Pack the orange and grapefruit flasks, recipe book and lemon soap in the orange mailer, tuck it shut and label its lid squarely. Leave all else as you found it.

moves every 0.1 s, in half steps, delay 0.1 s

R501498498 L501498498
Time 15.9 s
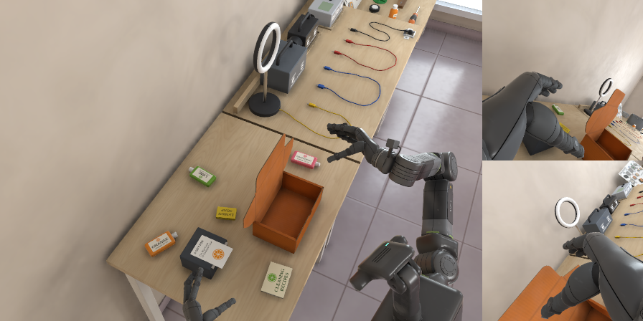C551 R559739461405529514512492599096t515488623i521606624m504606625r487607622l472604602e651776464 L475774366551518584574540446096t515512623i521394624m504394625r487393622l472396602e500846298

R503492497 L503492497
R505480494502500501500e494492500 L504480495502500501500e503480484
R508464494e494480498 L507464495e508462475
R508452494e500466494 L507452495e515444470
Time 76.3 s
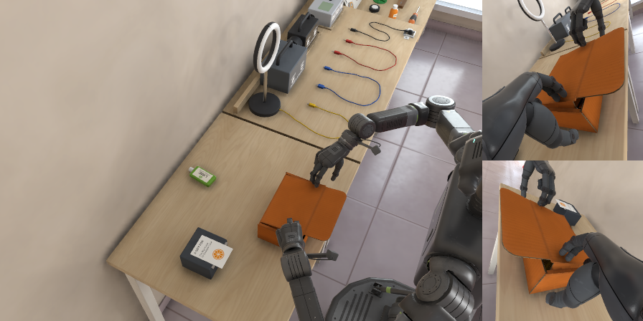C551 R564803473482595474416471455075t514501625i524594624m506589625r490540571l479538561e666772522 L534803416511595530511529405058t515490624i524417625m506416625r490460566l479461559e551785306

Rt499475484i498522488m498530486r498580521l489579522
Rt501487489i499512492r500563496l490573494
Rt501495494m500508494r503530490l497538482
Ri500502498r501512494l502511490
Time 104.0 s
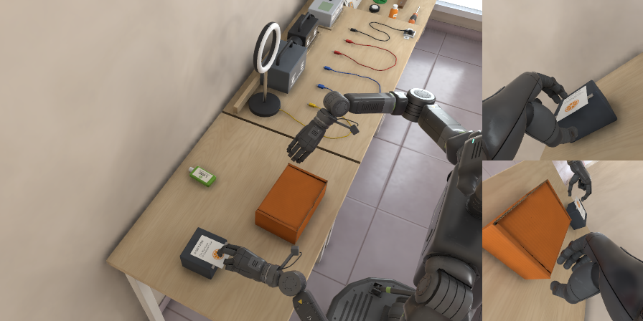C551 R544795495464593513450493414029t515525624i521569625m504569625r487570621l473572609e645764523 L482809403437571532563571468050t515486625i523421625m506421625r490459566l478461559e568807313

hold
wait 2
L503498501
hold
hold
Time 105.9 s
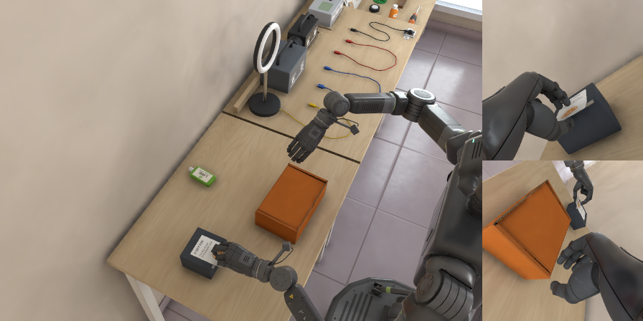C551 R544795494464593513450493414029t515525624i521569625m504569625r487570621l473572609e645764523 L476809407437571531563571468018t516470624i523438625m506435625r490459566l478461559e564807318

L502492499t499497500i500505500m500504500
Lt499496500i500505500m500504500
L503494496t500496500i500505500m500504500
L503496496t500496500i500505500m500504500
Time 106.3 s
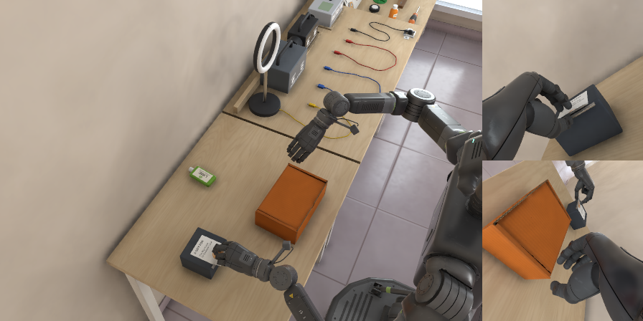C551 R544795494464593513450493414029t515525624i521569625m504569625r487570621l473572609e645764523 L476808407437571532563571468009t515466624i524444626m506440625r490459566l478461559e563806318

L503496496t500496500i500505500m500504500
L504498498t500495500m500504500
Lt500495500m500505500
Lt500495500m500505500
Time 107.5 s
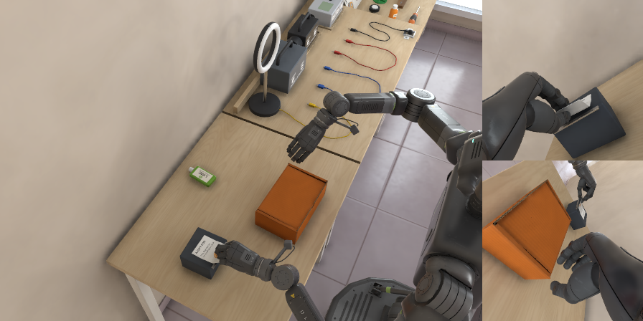C551 R544795494464593513450493414029t515525624i521569625m504569625r487570621l473572609e645764523 L477805406436570532562572469000t514458623i523449626m505447624r491460561l479461555e563806317

L521442489509500518500l500499498
L527436486510500520500r499499497l500500498
L530434484510500520500
L525448487508500516500i496514494l500499498
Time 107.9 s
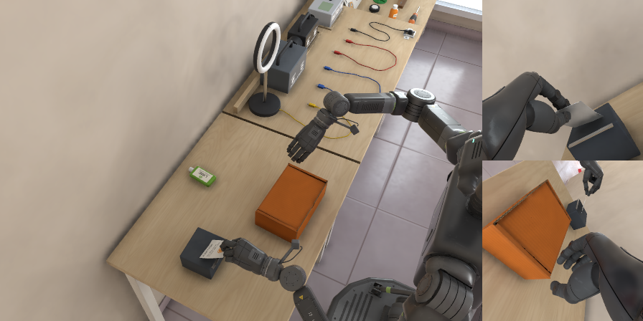C551 R544795494464593513450493414029t515525624i521569625m504569625r487570621l473572609e645764523 L481793404428560536554580473000t515458624i524450626m508448624r490459558l479460553e566806314

L514472493
L504490498502500504500t504475488m497511494r500499499
hold
hold
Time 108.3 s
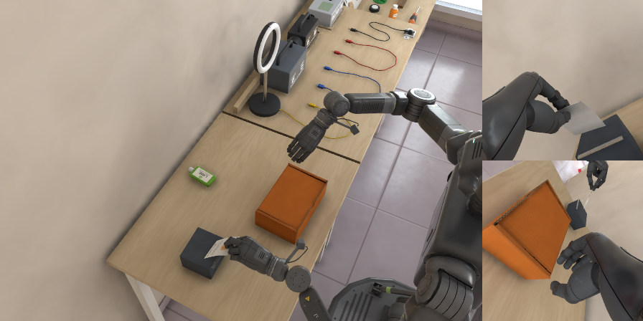C551 R544795494464593513450493414029t515525624i521569625m504569625r487570621l473572609e645764523 L484788403425555537549584476000t514458624i522450626m509448624r490458557l478459551e568807313

L523492522t505477489i498513494r500499499l500499500
L549486547501502502500t504480491i498512495m497510495
L573478573t504482493i497510496m497509495e504528556
L584476585504504503500t503483493i496508496e507532571
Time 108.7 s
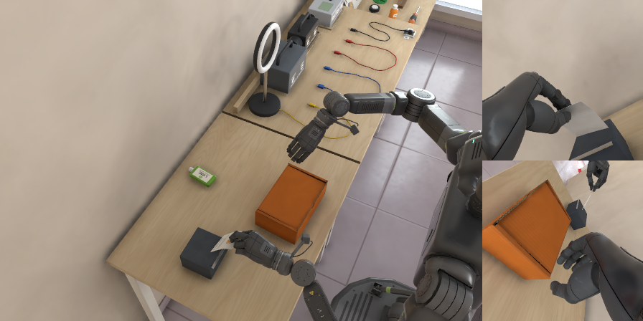C551 R544795494464593513450493414029t515525624i521569625m504569625r487570621l473572609e645764523 L489787409425554538548584476000t515459624i525450626m508448624r490457556l478458551e569810317

L590476593505504502500t503484494i497508497m497508496e515534582
L592482592507506501500t504485494m498507496e527536587
L594484591510508502500t504486495e538534586
L596490590511508503500m499506497e546534585
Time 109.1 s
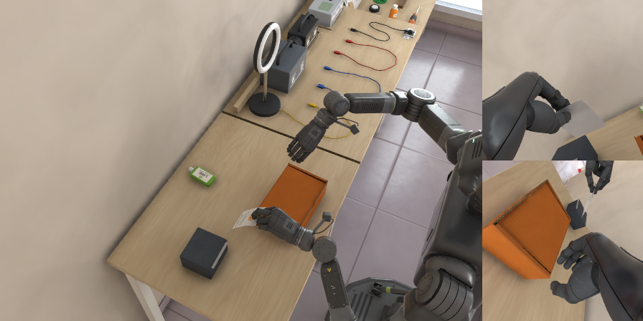C551 R544795495464592513450493414029t515525624i521569625m504569625r487570621l473572609e645764523 L507782428426552542547585477000t515459624i524449626m506448624r490457556l478458551e572816332

L593496589509506504500t504486495i498508497e541524580
L591502590506504504500t504486495e511506569
L591508590e500496565
L586514584503502501500t504487495m500505497e515500569
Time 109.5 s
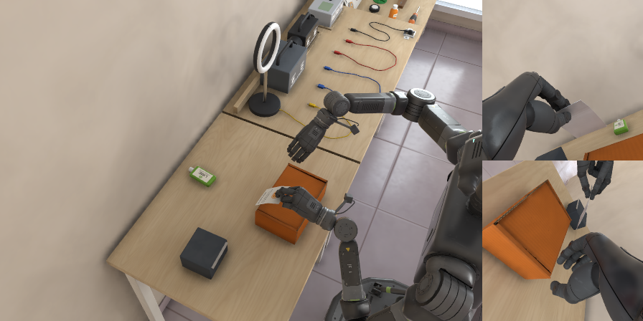C551 R544795495464593513450493414029t515525624i521569625m504569625r487570621l473572609e645764523 L526782447426547548544588481000t515459624i524449626m505448624r490457556l478458551e579821348

L570524567504504498500e532506553
L549532547504504498500
L525540523
L509542504
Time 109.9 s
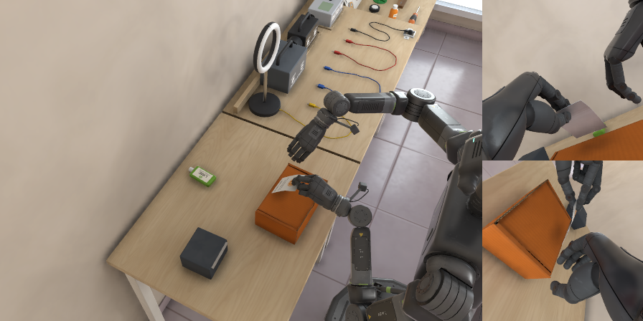C551 R544795495464593513450493414029t515525624i521569625m504569625r487570621l473572609e645764523 L538787460427547550544588482000t515459624i524450626m506447624r490457556l478458551e583822359

L508538494502500504500
L514530488506500508500
L521528485507500510500
L523528484505500511500
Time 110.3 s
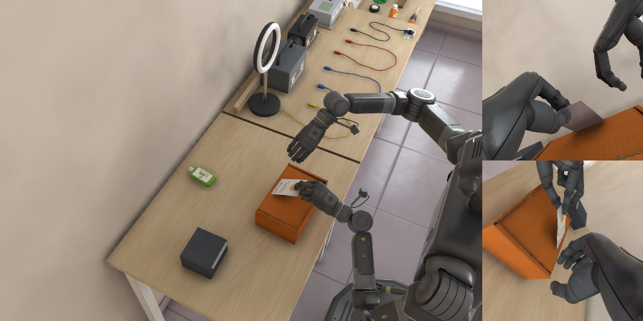C551 R544795495464593513450493414029t515525624i521569625m504569625r487570621l473572609e645764523 L541795459425543551541590484000t515459624i524450626m506447624r490457556l478458551e586823356

L521528485505498509500
L520526485505498509500
L512514489505500504500
hold
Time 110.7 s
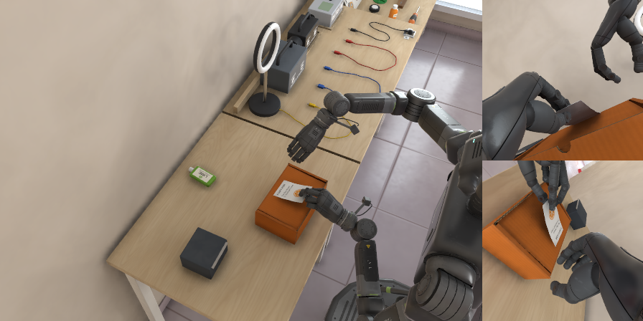C551 R544795495464592513450493414029t515525624i521569625m504569625r487570621l473572609e645764523 L545800456422537551535593487000t515459624i524450626m506447624r490457556l478458551e589824351

hold
hold
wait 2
L498498496
hold
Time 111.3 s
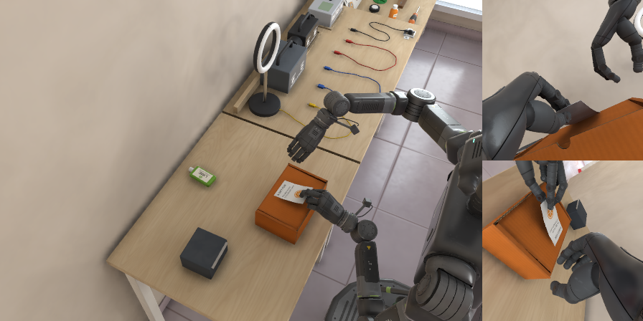C551 R544795495464592513450493414029t515525624i521569625m504569625r487570621l473572609e645764523 L545800456423536552535593488000t515459624i524450626m506447624r490457556l478458551e589824350

hold
hold
R484502472 L493500499502496499500
R466506443 L489500501504494498500
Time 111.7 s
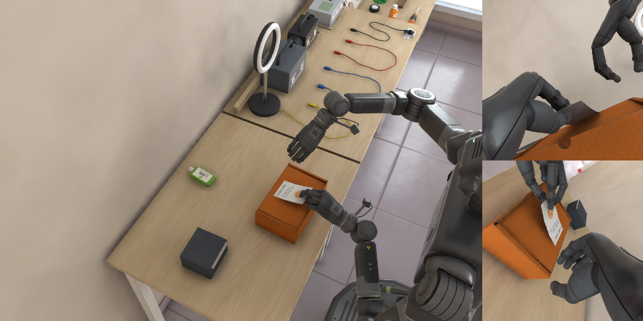C551 R544795494464592513450493414029t515525624i521569625m504569625r487570621l473572609e645764523 L545800456423536552535593488000t515459624i524450626m506447624r490457556l478458551e589824350

R453508421
R448508416 L495498498t503488496m500506497
R448510412
R450512416
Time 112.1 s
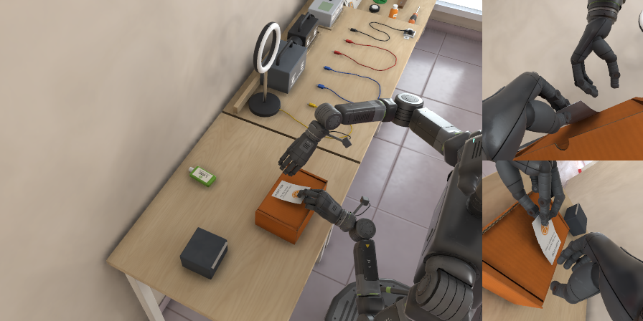C551 R535797480465593513450493414029t515525624i521569625m504569625r487570621l473572609e635766519 L543801456422536550536593490000t515459624i524450626m506447624r490457556l478458551e589824352

R461522432e448508473
R474534453
R486536473
R496530488
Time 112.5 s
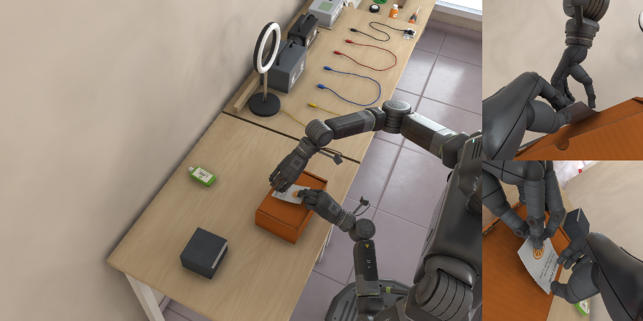C551 R527802468465593513450493414029t515525624i521569625m504569625r487570621l473572609e624768514 L543801456422536550536593490000t515459624i524450626m506447624r490457556l478458551e589824352

R501516497
R502508499502500499500
hold
Rt502499500
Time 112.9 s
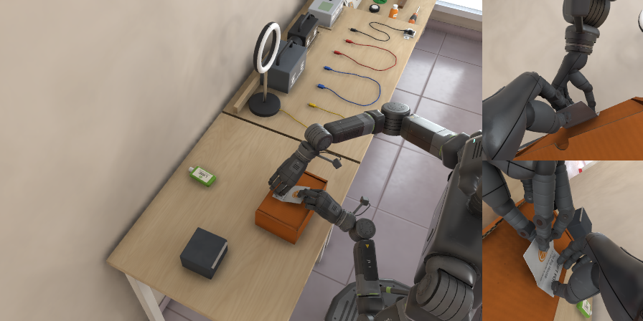C551 R527805467464592514450494414029t513525624i521569625m504569625r487570621l473572609e624770513 L543801456422536550536593490000t515460624i524450626m506448624r490457556l478458551e589824352

hold
Rt503498501 Lt502494498i499504499m500503498
Lt500501500i500501500m500501500
L499498498i500499500m500499500
Rt503498501 Lt500501500i500497500m500498500
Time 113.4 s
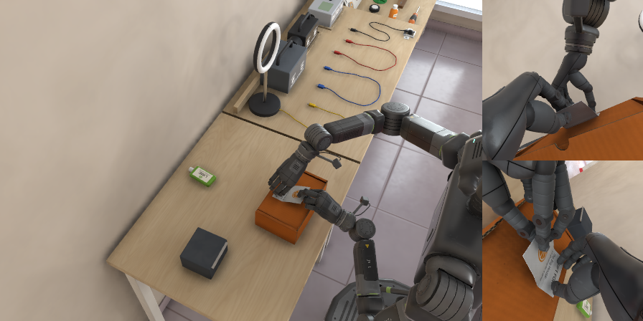C551 R527805467465592514450494414029t514525624i521569625m504569625r487570621l473572609e624770513 L543800456422536550536593490000t515461624i524450626m507447624r490457556l478458551e589824352

Lt500502500m500497500
Rt504498500 Lt500503500i500497500m500497500
Lt500509500i500488500m500491501r500500503l501502502
Lt500511500r500501504l500501503
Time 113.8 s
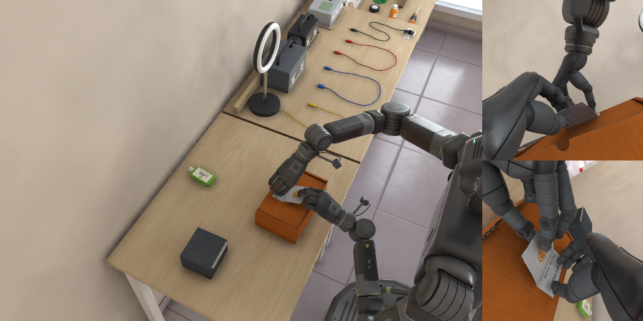C551 R527805467464592514450494414029t514525624i521569625m504569625r487570621l473572609e624769513 L543800456422536551536593490002t515463624i524447626m506444624r490457556l478458551e589824352

Lt501510500i500493500m500495501r500502507l501502506
Rt504498501 L503498496t501507500l500501504
L506496495r500500503
Rt505498501 L511496495t501501500r500500502l500500502
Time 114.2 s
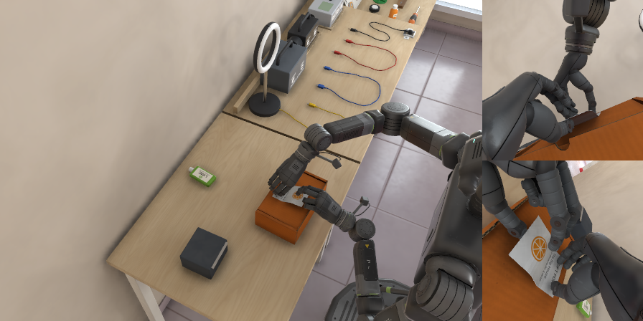C551 R527805467464592514450494414029t514525624i521569625m504569625r487570621l473572609e624770513 L543800456422536550536593490022t514474624i524437626m507437625r490459563l479460556e589824352

L511496495t501498500r500500502e499500498
L509496495500500500500t501496499
Rt503497501 Lt501496499r500500501l500500501
Lt500496499
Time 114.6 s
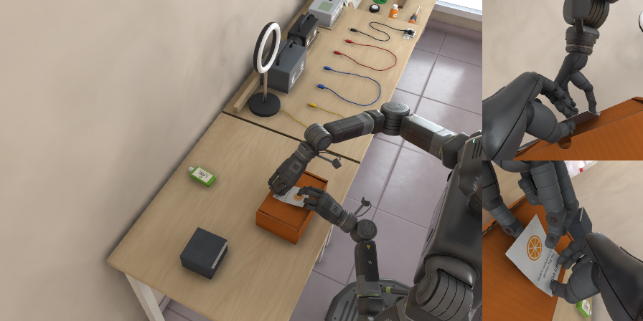C551 R527804467465592514450494414029t516525624i521569625m504569625r487570621l473572609e624769513 L544800455421536550536593490023t515475625i524437626m507437625r490459565l478460558e589824351

Lt500496500
Rt502497501
hold
L498500501t499499500l501501501
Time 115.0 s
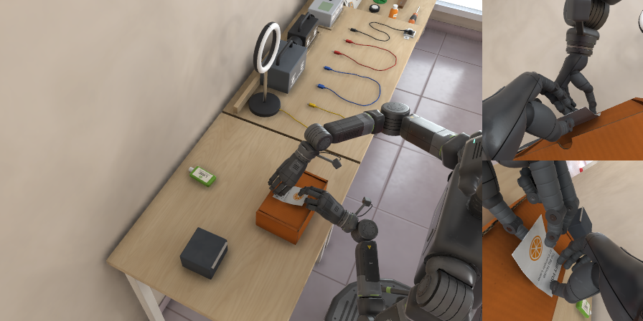C551 R527804467464592514450494414029t516525625i521569625m504569625r487570621l473572609e623769513 L545800455422536550536593490019t516471624i524437626m507437625r490459566l478460559e589824351

hold
hold
Rt502496500
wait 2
L510494493495504496500
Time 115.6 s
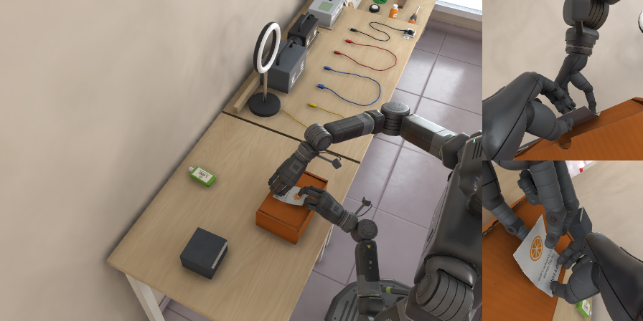C551 R527804467464592514450494414029t515524624i521569625m504569625r487570621l473572609e624769513 L544800455422536550536593490018t515470624i524437626m507437625r490459566l479461560e589824351

L519490484491506491500
L510484468486504487500
R503504501 L492480454482500482500
R504494500t502496501 L466474443483494480500e492498480
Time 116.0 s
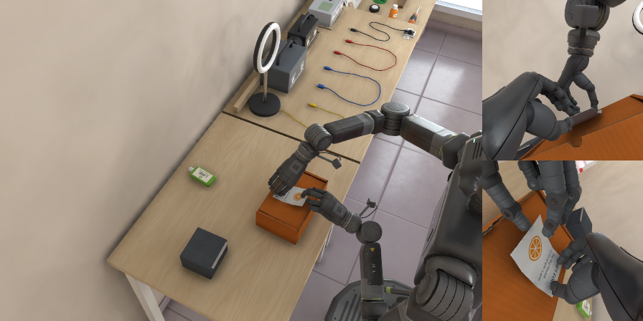C551 R527805467464592514450494414029t515524624i521569625m504569625r487570621l473572609e624770513 L547798451426545549542589483018t515470624i524437626m507437625r490459566l479461560e591825348

R513482495 L447470435484488477500e478494489
R533478481 L429468435486482478500e463490499
R552484469t499502500 L422470439489482479500e437480501
R546506472t498503500 L420472444493480481500e433476505
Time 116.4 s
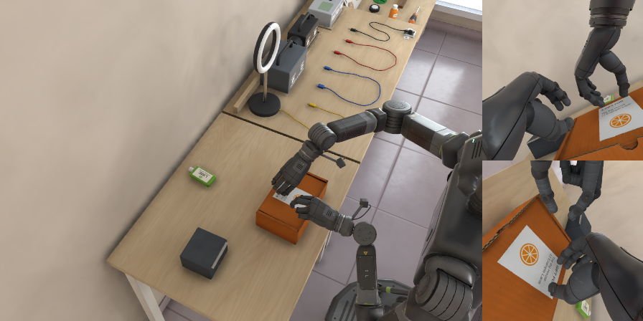C551 R531802465465593514450494414033t517521625i521569625m504569625r487570621l473572609e625768514 L535794439430561538557579478018t515470624i524437626m507437625r490459566l479461560e587824346

R527520482 L420472449494480483500e443478511
R510522493 L432478459494484485500e463484515
R503514496 L448484468496488488500e472488512
L472490481499492494500
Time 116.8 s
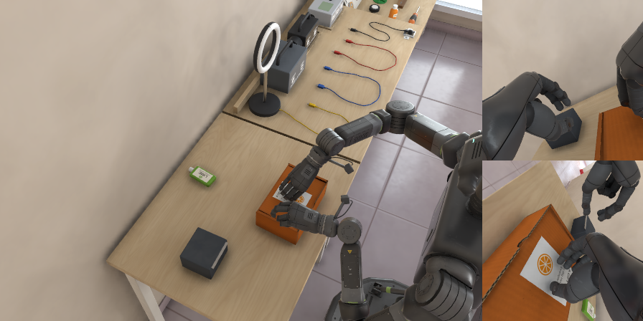C551 R536805462465592514450494414030t515524625i521569625m504569625r487570621l473572609e629770516 L520790429434570527568571482018t515470624i524437626m507437625r490459566l479461560e576820347

Rt500501499 L491496491499496498500
R504494498 L499498498
R509480495
R527476482t501500500
